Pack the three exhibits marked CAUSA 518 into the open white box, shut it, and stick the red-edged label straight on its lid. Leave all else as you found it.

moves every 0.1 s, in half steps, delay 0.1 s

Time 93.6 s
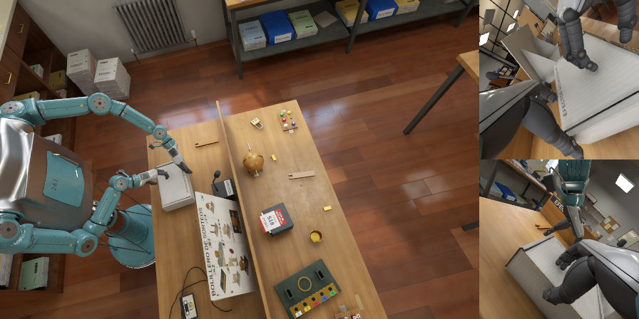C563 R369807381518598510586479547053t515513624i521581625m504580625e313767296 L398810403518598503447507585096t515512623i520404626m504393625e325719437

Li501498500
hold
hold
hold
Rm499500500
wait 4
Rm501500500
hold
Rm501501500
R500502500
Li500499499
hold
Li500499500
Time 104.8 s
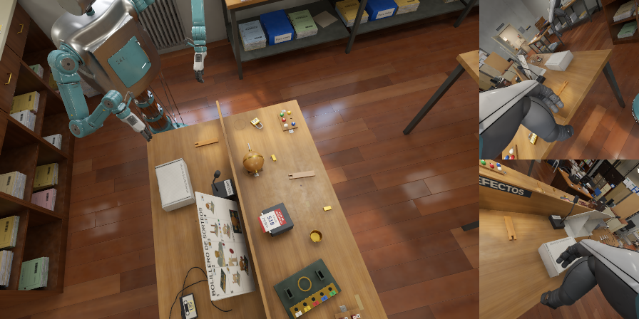C563 R358769431491599510569514429066t515506624i521587625m504588625e281756434 L424772522500600500510500599039t515480624i521426625m504426625e422680601

B530563465
B530562465
B529560466
B528558467
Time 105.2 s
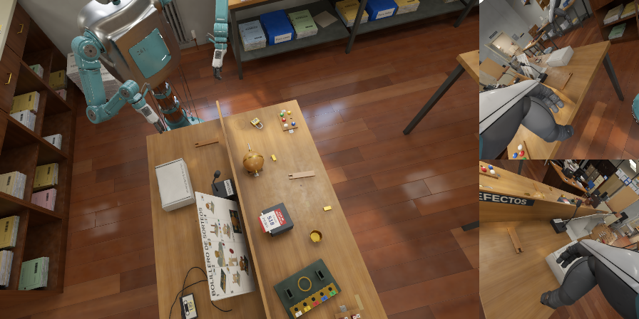C563 R373769442492599511561514422066t515506624i521587625m504588625e298756454 L449772525500600500521500598039t515480624i521426625m504426625e456680604

B526555469
B525552471
B523548473
B521543475
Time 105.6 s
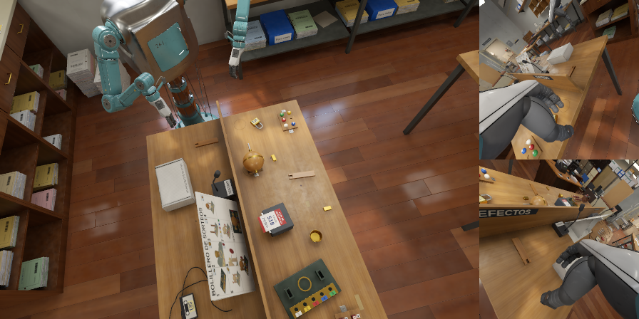C563 R387769451493599512553514416066t515506624i521587625m504588625e314756469 L471773526500600500530500595039t515480624i521426625m504426625e486680604

B518538478
B515533481
B512527485
B509521489
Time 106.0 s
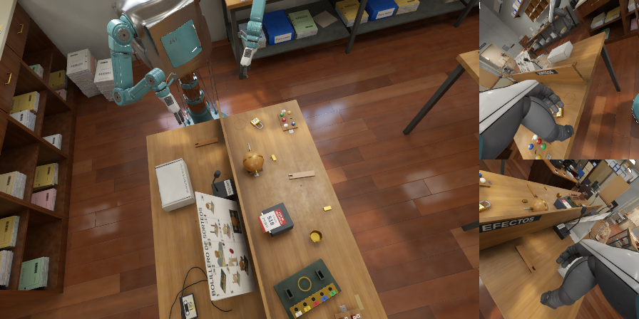C563 R397769455493599512548514413066t515506624i521587625m504588625e326756480 L486773525500600500536500593039t515480624i521426625m504426625e507680601

B506514492
B504508495
hold
B502504498
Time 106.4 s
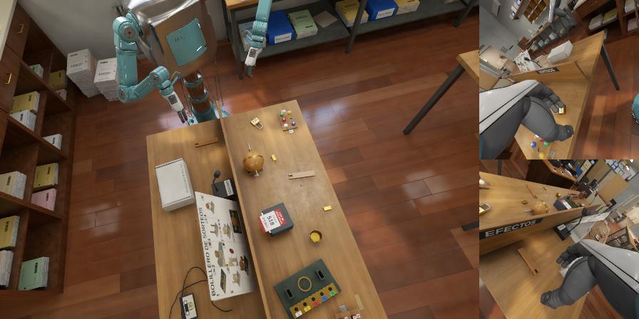C563 R401769457494599512546514412066t515506624i521587625m504588625e331756483 L491773524500600500538500592039t515480624i521426625m504426625e515680600

B503510496
B506517493
B509523491
B511528489
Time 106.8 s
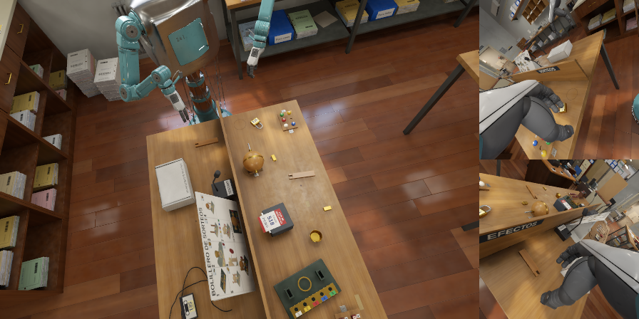C563 R404769458494599512544514411066t515506624i521587625m504588625e334756485 L495772524500600500540500592039t515480624i521426625m504426625e519680600

B512533486
B514537484
B516542483
B518546481
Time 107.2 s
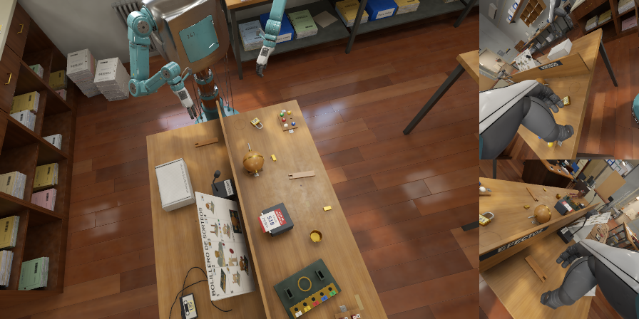C563 R414769463495599513541514410066t515506624i521587625m504588625e345756493 L508772525500600500544500590039t515480624i521426625m504426625e535680599

B520550479
B522554477
B523557476
B523559475
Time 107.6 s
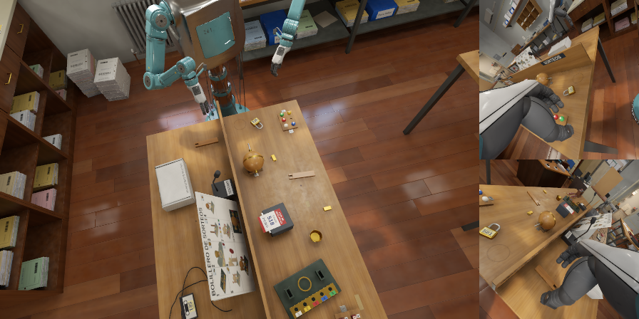C563 R431769469496599513534514407066t515506624i521587625m504588625e363756503 L529772524500600500550500587039t515480624i521426625m504426625e560680597

B524562474
B525564473
B526565472
B527565472
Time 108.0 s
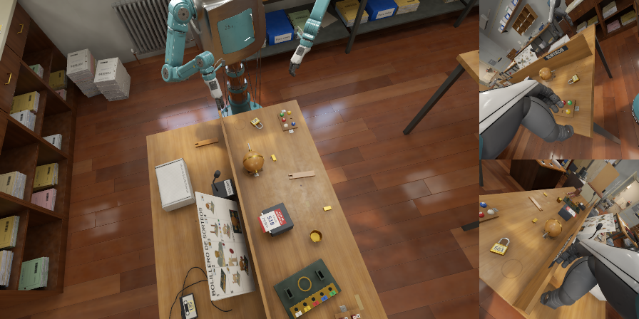C563 R451769475497599513527514405066t515506624i521587625m504588625e386756514 L553772522500600500557500582039t515480624i521426625m504426625e590680592

B527566472
B526566472
B526566472
B526564473
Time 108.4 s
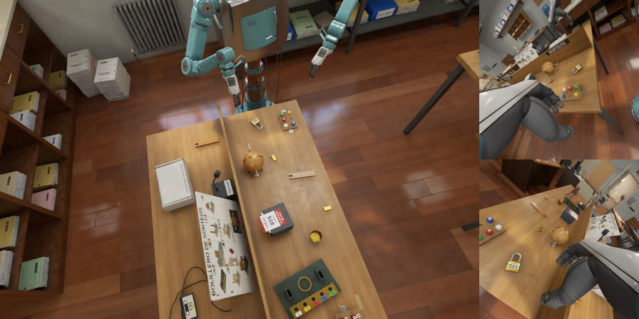C563 R474769479498599513518514403066t515506624i521587625m504588625e412756524 L579773517500600500564500577039t515480624i521426625m504426625e621680584

B525563474
B524561475
B523558475
B522555476
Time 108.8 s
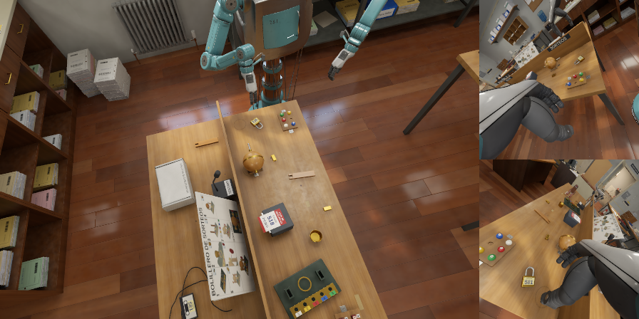C563 R495769481499599514510514401066t515506624i521587625m504588625e437756531 L603773510500600500570500572039t515480624i521426625m504426625e651680573

B520552478
B519548480
B517544482
B515539483
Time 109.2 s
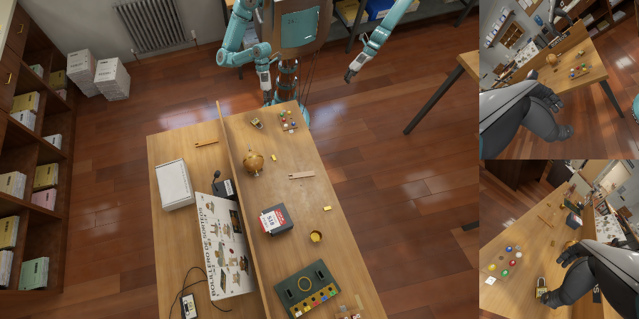C563 R512769481500599514503514401066t515506624i521587625m504588625e458756535 L622773503500600500574500567039t515480624i521426625m504426625e675680563

B513535485
B512530488
B510525490
B507519492
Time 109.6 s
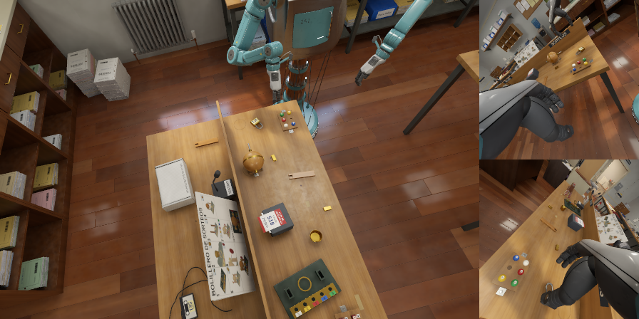C563 R523769481500599514499514401066t515506624i521587625m504588625e473756537 L634773498500600500577500563039t515480624i521426625m504426625e690680555

B505513494
B503508497
B502504498
B506507493
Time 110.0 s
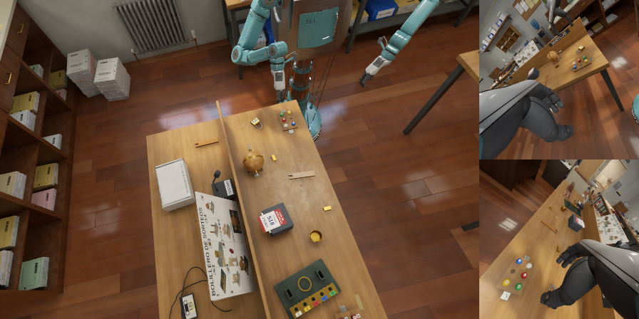C563 R527769481500599514498514401066t515506624i521587625m504588625e479756538 L639773496500600500578500562039t515480624i521426625m504426625e697680551

B515516485
B526527476
B534535470
B538540465
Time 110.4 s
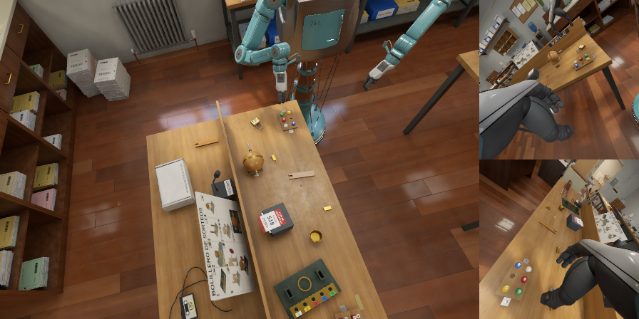C563 R531769477502599513492514401066t515506624i521587625m504588625e485756537 L643772487500600500582500558039t515480624i521426625m504426625e703680541

B540542462
B540541463
B537537466
B531532471
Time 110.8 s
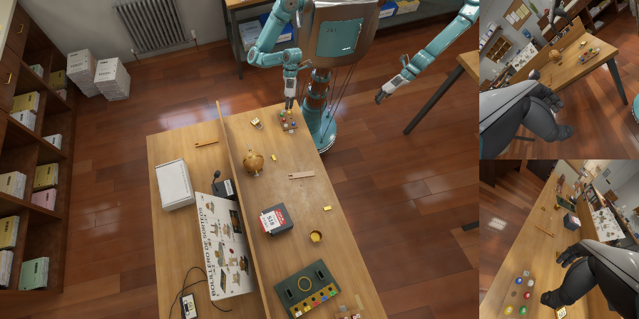C563 R540769468503599513481514403066t515506624i521587625m504588625e501756533 L653773464500600500588500548039t515480624i521426625m504426625e718680512

B523524478
B513514487
B505505495
B503501498
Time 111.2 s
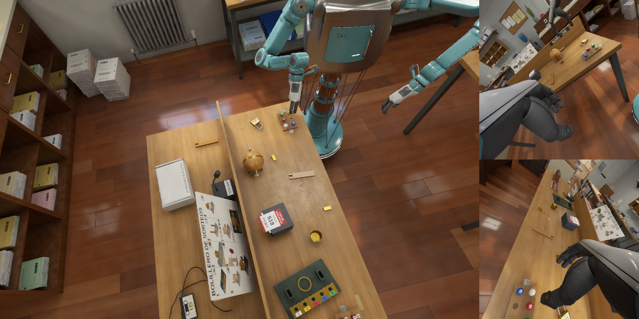C563 R545769462503599513475514404066t515506624i521587625m504588625e510756529 L657773452500600501590500543039t515480624i521426625m504426625e725680493

B507503497
B513508493
B519512490
B525514488
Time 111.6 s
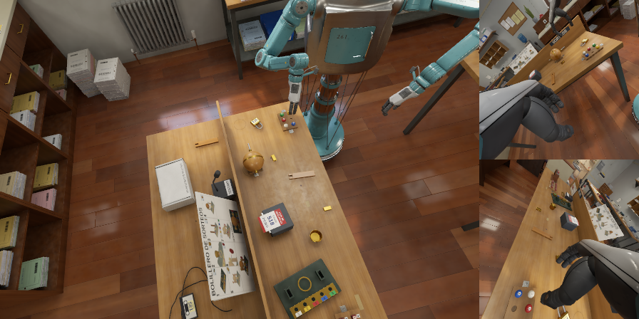C563 R545769460504599513474514404066t515506624i521587625m504588625e511756527 L656772448500600500591500542039t515480624i521426625m504426625e726680488

B530517485
B534519482
B538521480
B542523478
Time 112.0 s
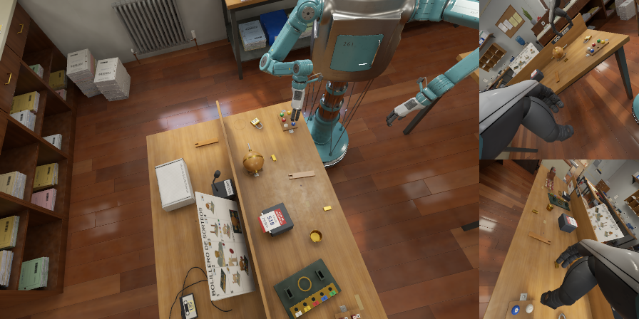C563 R547769449504599513469514406066t515506624i521587625m504588625e517756518 L658772432500600500593500537039t515480624i521426625m504426625e730680470

B545526477
B549527475
B552529473
B555530471
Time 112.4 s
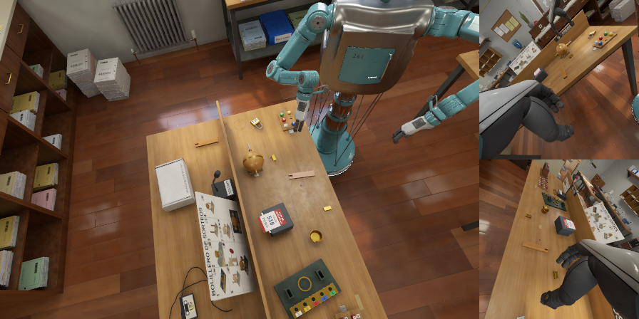C563 R550769432505599512462514408066t515506624i521587625m504588625e525756505 L660772407500600500595500530039t515480624i521426625m504426625e733680441

B557531470
B559532469
B561534469
B562534468
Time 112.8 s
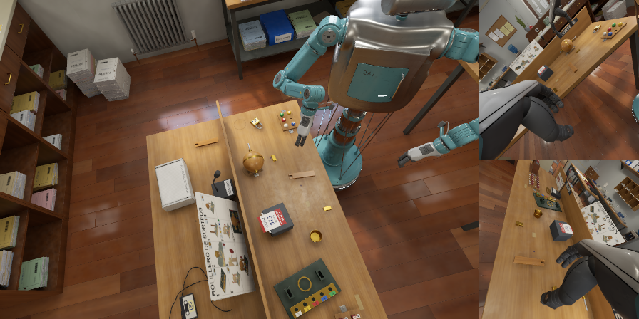C563 R551769412507599512454514412066t515506624i521587625m504588625e533756487 L658772376500600500598500521039t515480624i521426625m504426625e735680404

B563534468
B563534467
B563534467
B562534468
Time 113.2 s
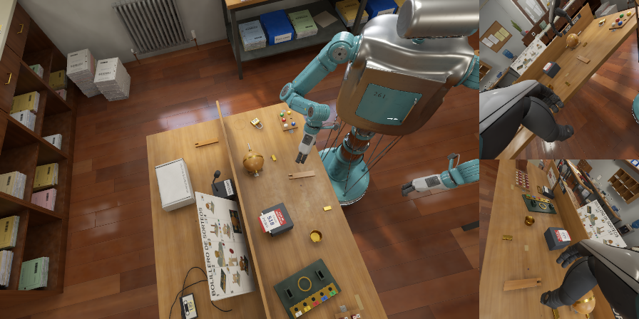C563 R551769389508599511445514418066t515506624i521587625m504588625e540756466 L653773343500600500599500511039t515480624i521426625m504426625e733680363

B560533469
B559532470
B557531471
B554530472
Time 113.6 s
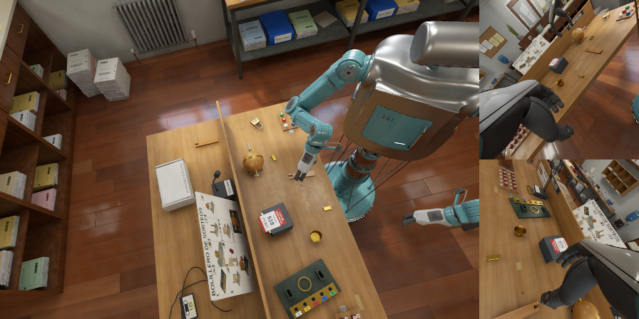C563 R549769368509599510437514423066t515506624i521587625m504588625e545756445 L646773312500600500600500501039t515480624i521426625m504426625e727680324

B552528473
B549527474
B545525476
B541523479
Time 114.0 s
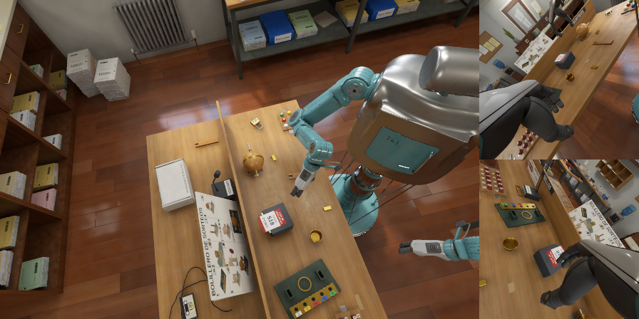C563 R545769350510599510431514429066t515506624i521587625m504588625e548756427 L637773286500600500600500493039t515480624i521426625m504426625e718680291

B536521481
B532518483
B528515486
B523513488
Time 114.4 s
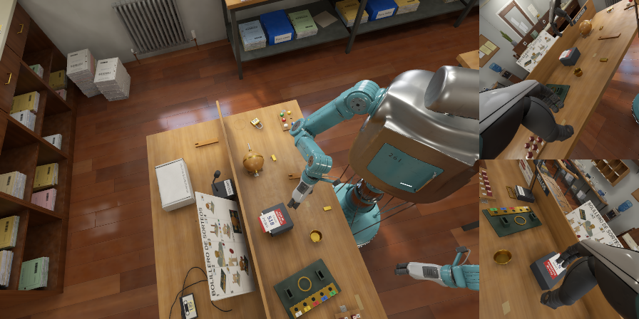C563 R541769338510599509427514433066t515506624i521587625m504588625e549756414 L630773269500600500599500487039t515480624i521426625m504426625e710680267

B518510490
B513507493
B507505496
hold
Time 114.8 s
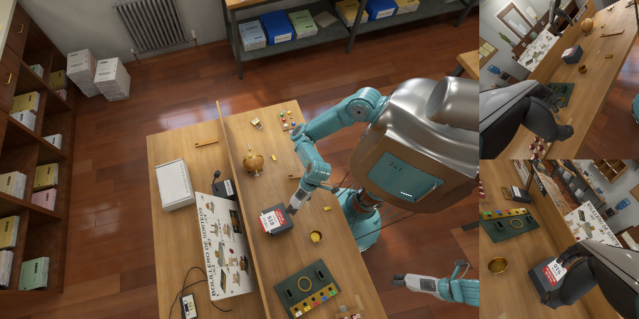C563 R539769333510599509425514435066t515506624i521587625m504588625e549756407 L626773261500600500599500485039t515480624i521426625m504426625e706680256

hold
hold
hold
hold
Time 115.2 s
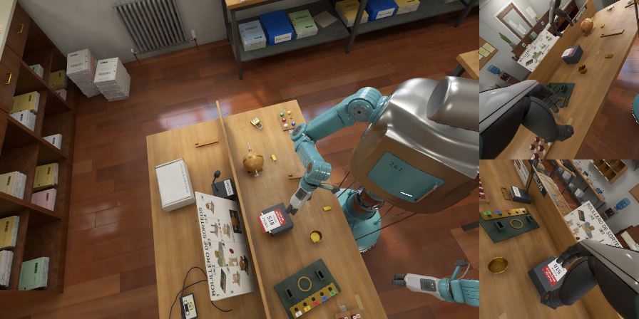C563 R539769333510599509425514435066t515506624i521587625m504588625e549756407 L626772262500600500599500484039t515480624i521426625m504426625e706680255

hold
hold
hold
hold
R488510497500504500500
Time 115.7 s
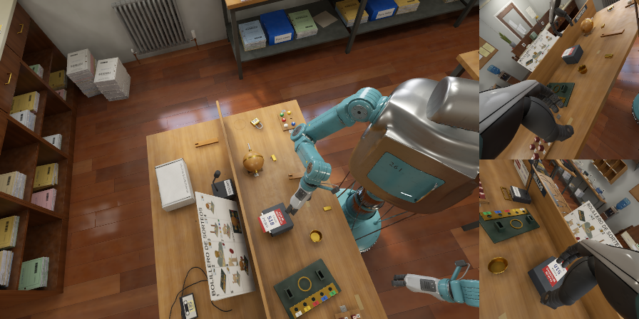C563 R539769333510599509425514435066t515506624i521587625m504588625e549756407 L626772261500600500599500484039t515480624i521426625m504426625e706680255

R472520495500508498500
R452532493502512496500
R437544489502514496500
R427552486502518496500
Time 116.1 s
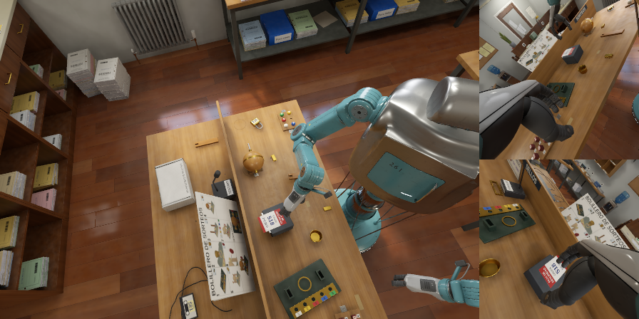C563 R534773332513599509422516439066t515506624i521587625m504588625e549756407 L626772261500600500599500484039t515480624i521426625m504426625e706680255

R425554486502520496500
R427552486502520498500
R433548487502518498500
R449544489502514498500
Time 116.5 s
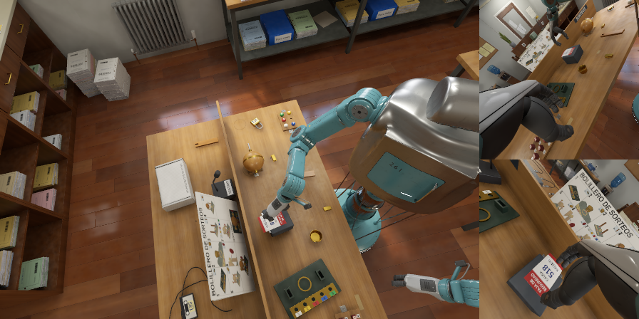C563 R518784329517598509415519451066t515506624i521587625m504588625e548755404 L626773261500600500599500484039t515480624i521426625m504426625e706680255

R461538490500512498500
R471538491500510500500
R475538491500510500500
R481536492500508500500
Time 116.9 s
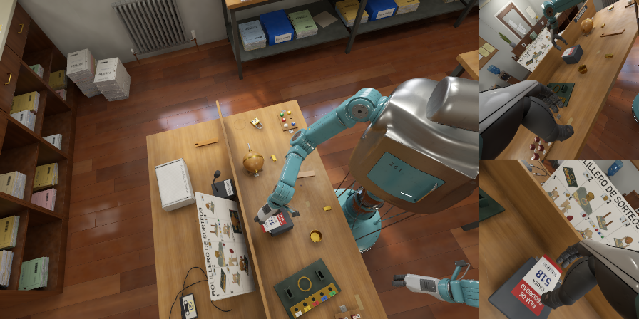C563 R508794327520598509411522460066t515506624i521587625m504588625e548755399 L626772261500600500599500484039t515480624i521426625m504426625e706680255

R485530492500506500500
R492516495500504500500
hold
hold
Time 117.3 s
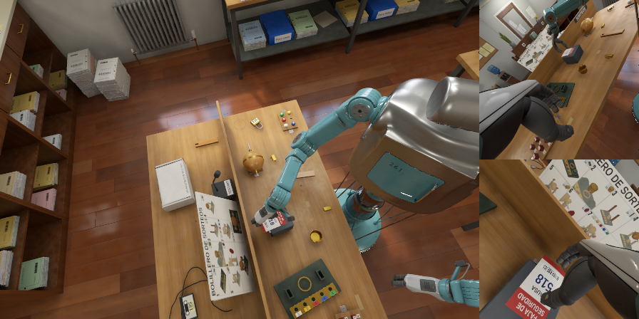C563 R506799325521597508410522464066t515506624i521587625m504588625e548756397 L626773261500600500599500484039t515480624i521426625m504426625e706680255

R498502502
R496504500
R494508499
R494510497
R494514497
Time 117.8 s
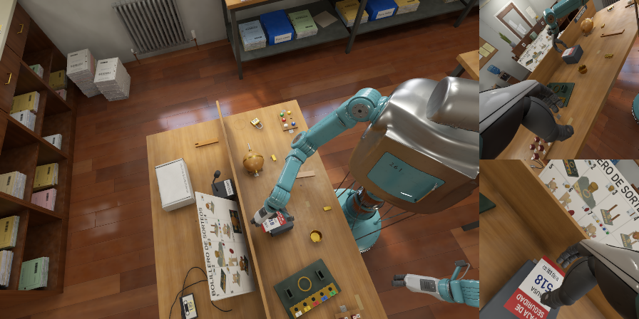C563 R505800325521597508409522464066t515506624i521587625m504588625e548756396 L626773261500600500599500484039t515480624i521426625m504426625e706680255

R494516497502500498500
R496518498502500496500
R498518498503500494500
R502516500503500488500
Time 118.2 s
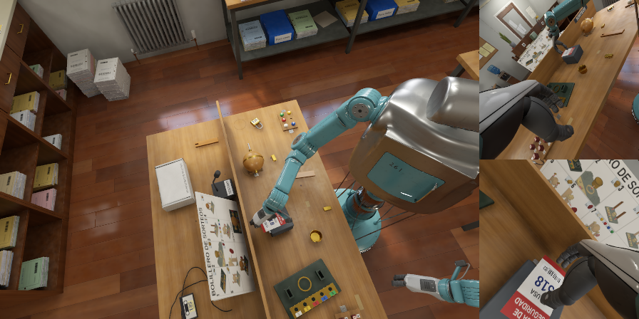C563 R504803325522597509410524464066t515506624i521587625m504588625e548756395 L626773261500600500599500484039t515480624i521426625m504426625e706680255

R506510503506500484500
R510500503505500488500
R510490503
R506484503
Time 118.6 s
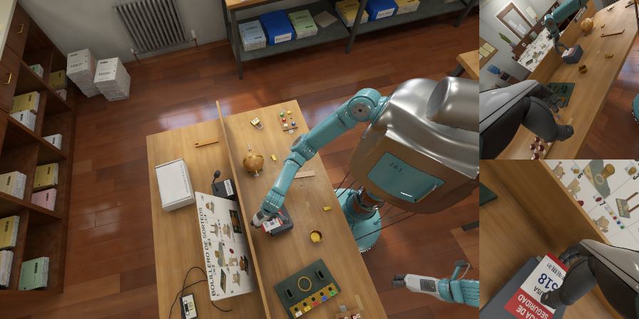C563 R505805325530594513412533465066t515506624i521587625m504588625e548755392 L626773261500600500599500484039t515480624i521426625m504426625e706680255

R504484504
R506484503
R506486503
R504490502
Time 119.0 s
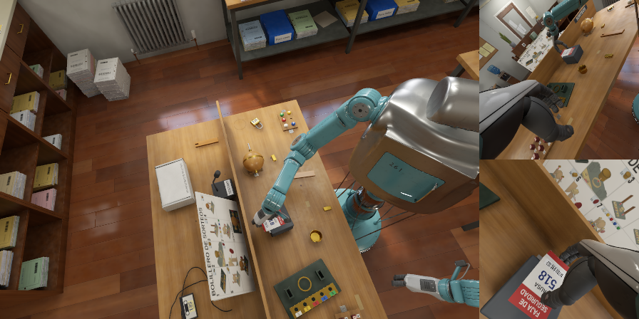C563 R507802326531594513412533465066t515506624i521587625m504588625e547755393 L626773261500600500599500484039t515480624i521426625m504426625e706680255

R504494500
hold
hold
hold
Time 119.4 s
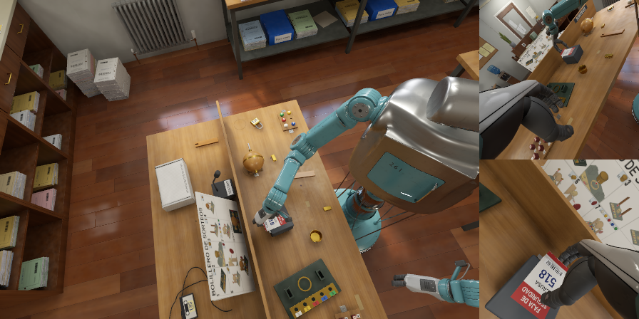C563 R507800326531594513412533465066t515506624i521587625m504588625e547755394 L626773261500600500599500484039t515480624i521426625m504426625e706680255

R498502500t500506500i500495500m500495500
R496502500
R496500498498500502500i500495500m500495500
R496500498t500504500i500495500m500495500
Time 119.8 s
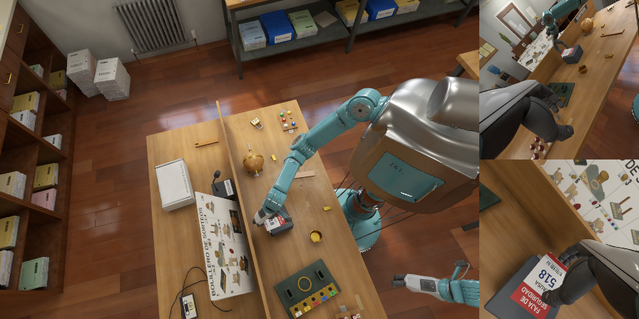C563 R507801326531594513412533465059t515510624i521584625m504584625e547755393 L626773261500600500599500484039t515480624i521426625m504426625e706680255

R494502499t500504500i500495500m500495500
R494502499t500504500i500495500m500495500
R496502498t500504500i500495500m500495500
R496500498t500504500i500495500m500495500
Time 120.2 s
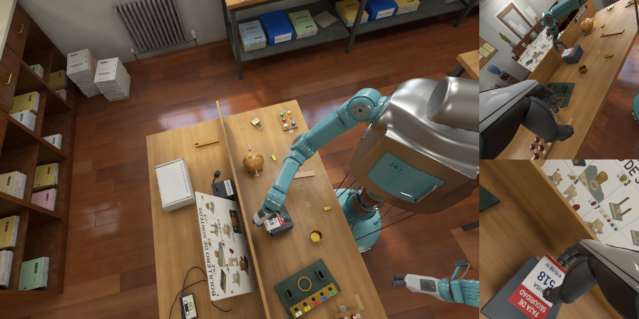C563 R506801326530595512412532465049t515514624i521578625m504579625e547754393 L626773261500600500599500484039t515480624i521426625m504426625e706680255

R496500498t500504500i500495500m500496500
R496502498t500504500i500495500m500496500
R496502498t500504500i500495500m500496500
R496502500t500504500i500495500m500496500
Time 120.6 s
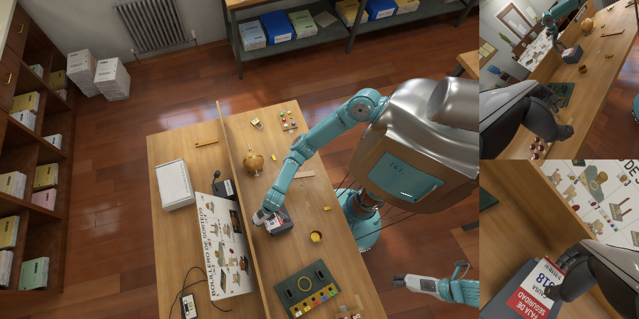C563 R505801325530595512412532465039t515519624i521572625m504573625e547754393 L626773261500600500599500484039t515480624i521426625m504426625e706680255

R496502500t500504500i500495500m500496500
R496502498t500504500i500495500m500496500
R494500497500500502500t500504500i500495500m500496500
Rt500504500i500495500m500496500
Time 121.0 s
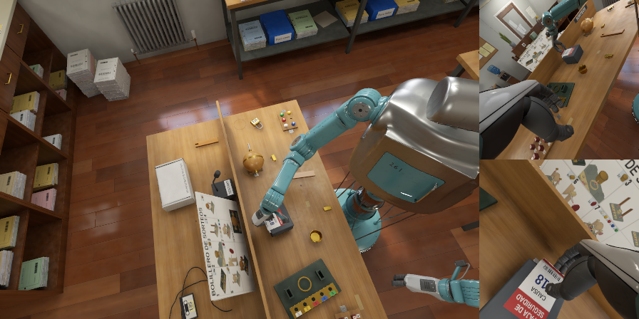C563 R504802325530595512412532465029t515523624i521566625m504568625e547754392 L626773261500600500599500484039t515480624i521426625m504426625e706680255

R496502500t500504500i500495500m500496500
R496502498t500505500i500495500m500496500
R496502498t500505500i500495500m500496500
R496500498t500505500i500494500m500496500
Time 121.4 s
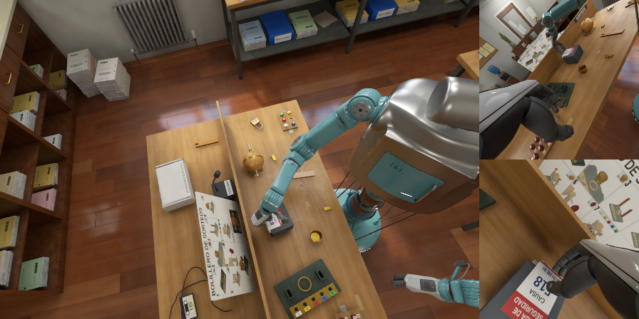C563 R503802325529595512412531465019t515528624i521560626m504563625e546754392 L626773261500600500599500484039t515480624i521426625m504426625e706680255

R496500498t500505500i500494500m500496500
R494502497t500505500i500494500m500496500
R494502497t499505500i500495500m500495500
R492502497t499505500m500495500
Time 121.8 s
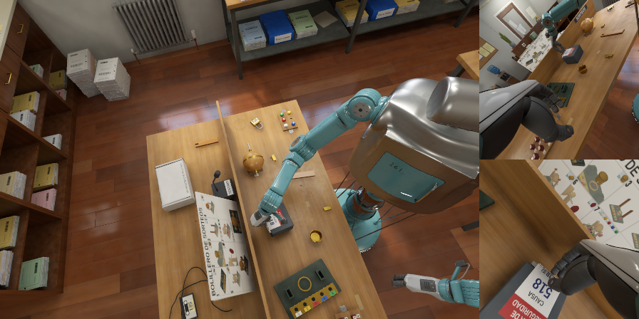C563 R502802324529595512412531465008t516534624i521554626m504559625e546753391 L626773261500600500599500484039t515480624i521426625m504426625e706680255

Rt500505500m500495500
Rt500501500m500495500
Rt500504498i500494498m500500499
Rt501511496i499489496m500499498
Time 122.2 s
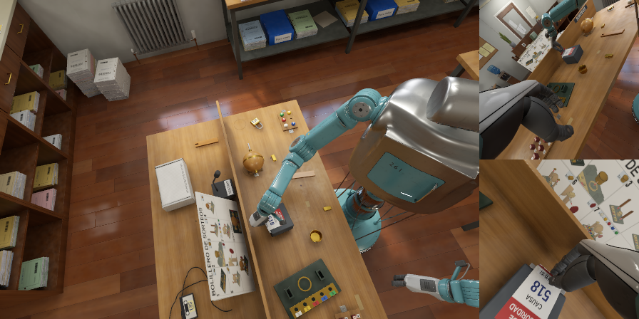C563 R501802324529595512412531465000t515537625i521552626m504553625e546753390 L626773261500600500599500484039t515480624i521426625m504426625e706680255

Rt502518493i499485494m500497498
R502492500t502520492i498485493m500496498
R506482501500500498500i497485494
R510478499500500496500m501498499
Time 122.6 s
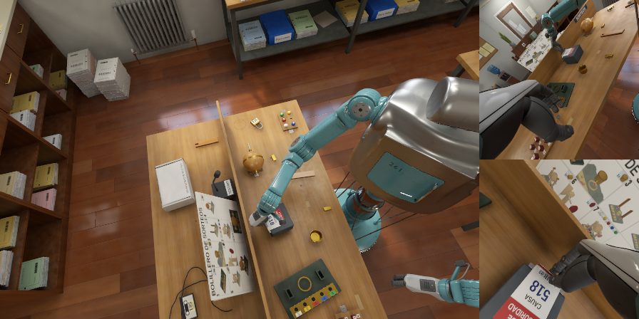C563 R501802324529595512412531465000t517538624i526549625m504550623e546753390 L626773261500600500599500484039t515480624i521426625m504426625e706680255

R512478499i493486494
R516472502503498492500
R520466504503498488500i494485493
R517460508503500488500t503518493i497487494m500495498
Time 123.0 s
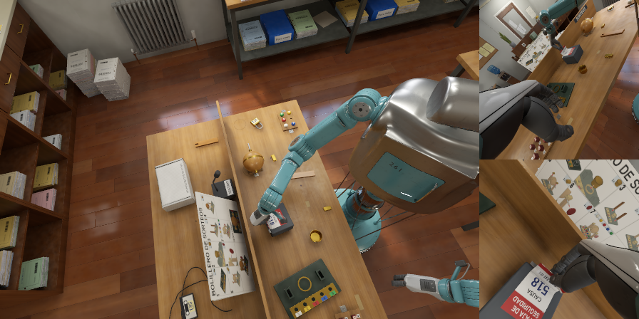C563 R504797325532594513413535465000t515540624i522548625m505552624e545752390 L626773261500600500599500484039t515480624i521426625m504426625e706680255

R517460508505500488500
R517460508505500488500
R517458506505500488500t503515495i494492496m500493496
R515454508505500490500t504507498i495494497
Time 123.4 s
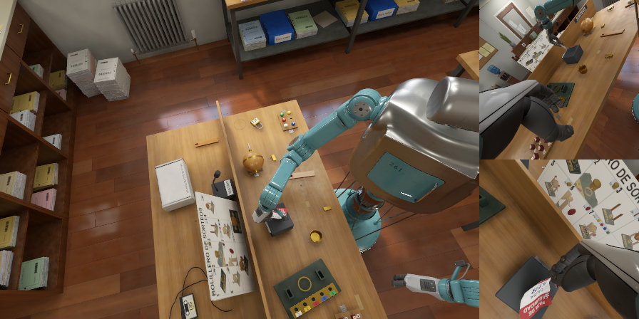C563 R508788326540590516416543466000t514544622i525544624m505551624e543751389 L626773261500600500599500484039t515480624i521426625m504426625e706680255

R517450508505500490500t505507498m500494497
R526438505503500490500t508507498i499493497e478478498
R534430503503498488500e468466503
R532450499505488490500t509509497m501493496e470468503
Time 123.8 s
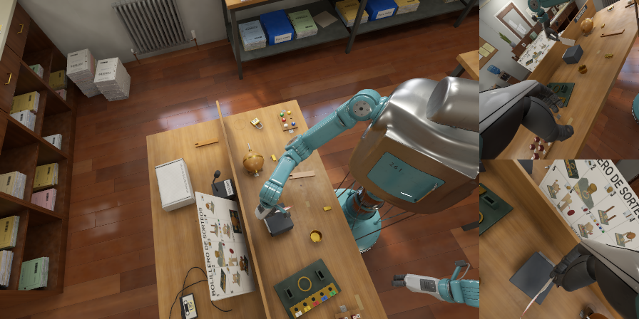C563 R512777328546587518419549468000t512544622i521546624m504551624e540747388 L626773261500600500599500484039t515480624i521426625m504426625e706680255

R529476495507476495500t508511496i499492496e476474500
R529490491506468499500t509512496i498491496m501492496e478474502
R529494491504464498500t509513495m500492495e478470504
R531498489504462498500t509513495i498490495m500491495e478470502
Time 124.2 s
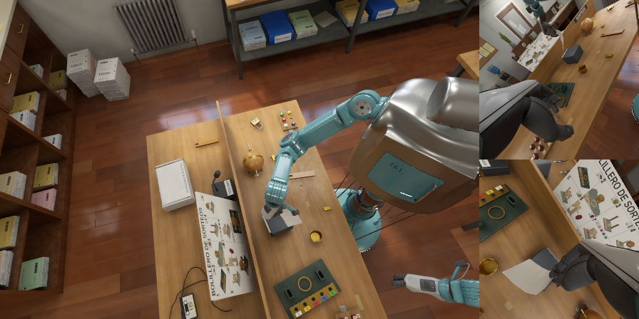C563 R519769327545584529427554458000t513544623i522545624m505551624e534741389 L626773261500600500599500484039t515480624i521426625m504426625e706680255

R535498490504462498500i500490496m500493496e480470498
R537498490504462498500t512514495i501491496e480472496
R539500488504464498500m501492495e483470492
R539500488504464498500e485470488
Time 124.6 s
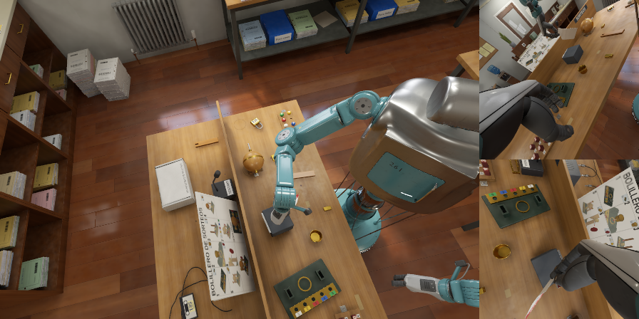C563 R526769326535583544442556441000t511544623i520545624m504551624e530735389 L626773261500600500599500484039t515480624i521426625m504426625e706680255

R539498488504464498500i499491496m501491495e486470484
R539500490504464498500e486470482
R539500490504464498500t511514494i498490495m501490494e488468481
R539498490504462498500e494474477
